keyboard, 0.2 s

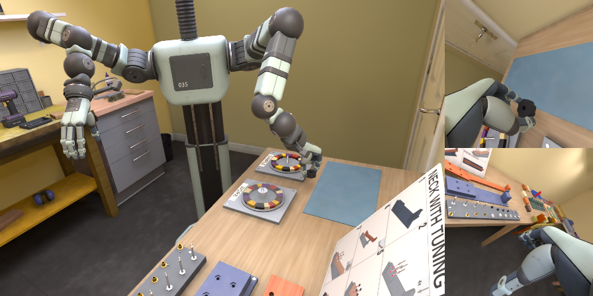R -356 254 602, 0 100 0, 1 0 -100, 81, tips 13 -10 103, 18 89 104, 3 90 105, -11 90 102. L 228 446 706, 0 100 0, -89 0 -46, 16, tips 12 -19 105, 12 -58 105, 5 -38 53, -8 -36 47. Base. Camera 526, -4 43 90, 100 9 0

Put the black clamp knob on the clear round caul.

L> a44 s4 x15
